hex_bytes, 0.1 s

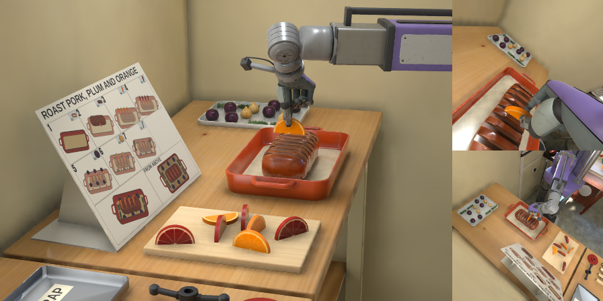R 134 511 1652, 1 100 -1, 32 1 95, 0, tips 15 39 121, 16 57 121, 6 33 73, -8 29 66, -17 31 59. Base. Camera 648, -1 33 94, 100 2 0

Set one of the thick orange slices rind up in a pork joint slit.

800800800800800800FFF800800800800800800800800800800800800800800800800800800
